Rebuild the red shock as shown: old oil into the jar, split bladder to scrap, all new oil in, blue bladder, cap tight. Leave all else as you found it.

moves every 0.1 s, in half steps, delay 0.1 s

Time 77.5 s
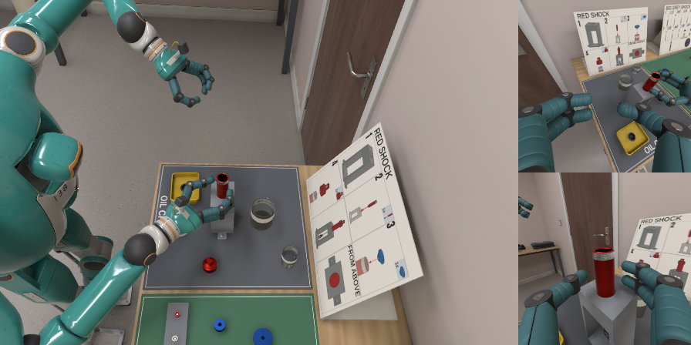C551 R487700396566500575575500434048t500467645i512532646m488532646e399722301 L475673448575557466459500409030t500524629i512477630m488477631e391641531

R479508446496504506500
R499518438492508512500t500494500i500506500m500506500
R533530435486514520500
R563540435479518526500
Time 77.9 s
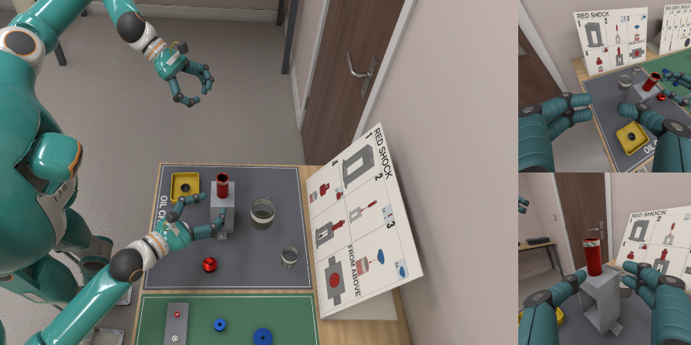C551 R485703383570508571571501430054t500464645i512535646m488535646e392720292 L475672448575557466459500409030t500524629i512477630m488477631e391641531

R581542436479522528500
R585544436477524528500
R585546438477524528500
R583544442479522528500
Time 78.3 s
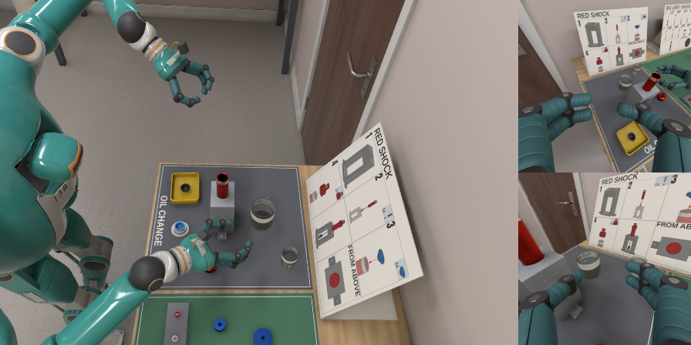C551 R505715367576536554557502418060t500461645i512537646m488538646e403713292 L475673448575557466459500409030t500524629i512477630m488477631e391641531

R579544458481520524500
R571540474486516518500
R550530491492508510500
R530518501496504504500
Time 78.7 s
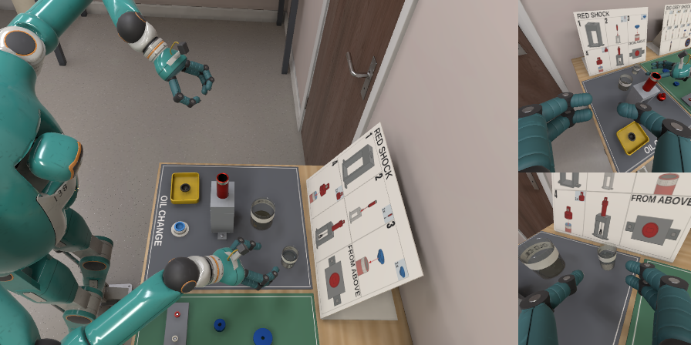C551 R519723360576551541547501412060t500461645i512537646m488538646e412709296 L475673448575557466459500409030t500524629i512477630m488477631e391641531

R512510504
hold
R500500500
hold
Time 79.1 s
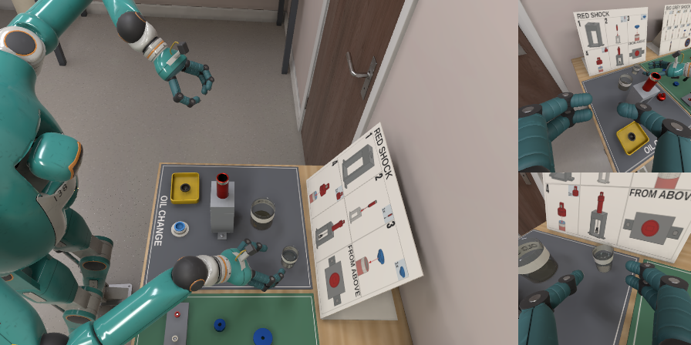C551 R521725361576552540547500411060t500461645i512537646m488538646e415709298 L475673448575557466459500409030t500524629i512477630m488477631e391641531

hold
hold
R506504506
R516510512
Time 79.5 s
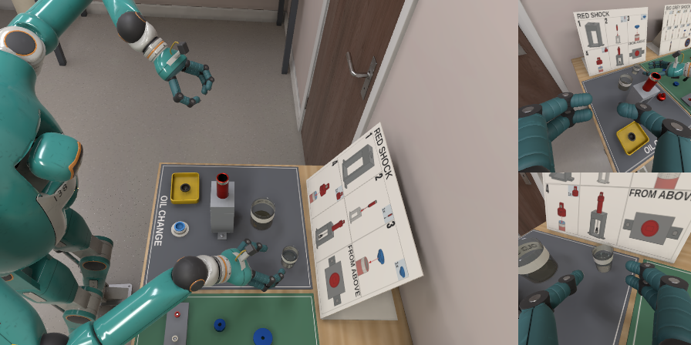C551 R521725361576552540546500411060t500461645i512537646m488538646e415709298 L475673448575557466459500409030t500524629i512477630m488477631e391641531

R526516517
R532520519t500504500i500497500m500496500
R534522521t500503500i500498500m500498500
R532520521t500503500i500497500m500497500
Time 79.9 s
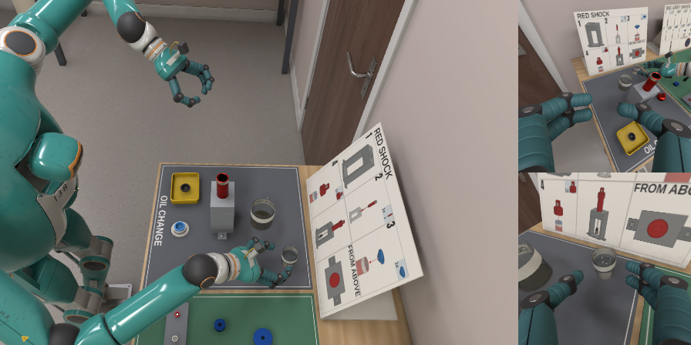C551 R527729365576552540547500412057t500462645i512537646m488537646e418708303 L475673448575557466459500409030t500524629i512477630m488477631e391641531

R526518515i500499500
R520514510t500506500i500496500m500496500
R512510506t500501500i500499500m500499500
R508504504t500505499i500496500m500496500
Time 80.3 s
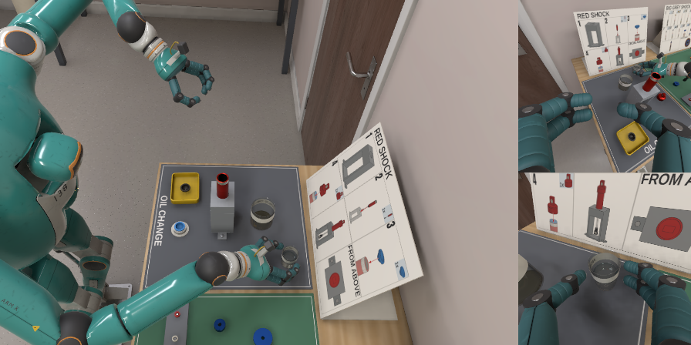C551 R533732367576552540547500411051t500466645i512534646m488534646e422707308 L475673448575557466459500409030t500524629i512477630m488477631e391641531

R504502502t500500501i500498500m500498500
Rt500500501
Rt500499500
Rt500505499i500496500m500496500
